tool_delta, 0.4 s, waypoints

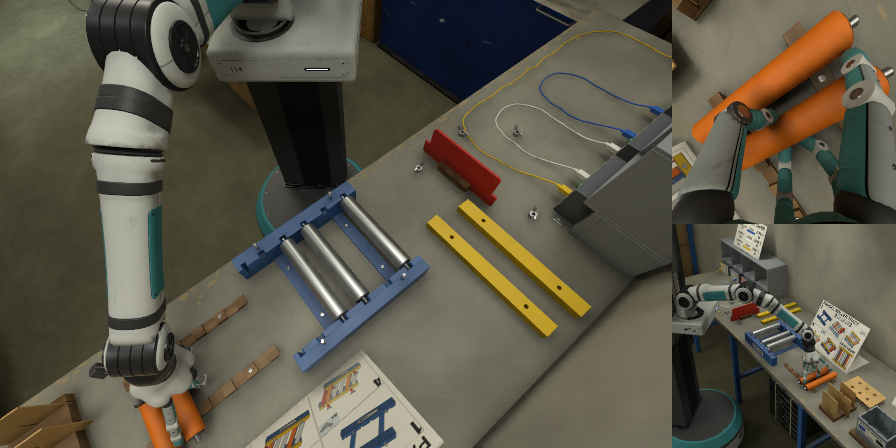R -377 690 -18, -27 94 -21, 74 34 58, 37, tips 0 -25 146, 94 -31 143, 14 23 146, -14 22 146, -94 -31 143. Camera 721, -6 90 44, 100 7 0

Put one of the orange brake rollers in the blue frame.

R500500430493500500485t500520490i496502502m494484493r506484492l506502503
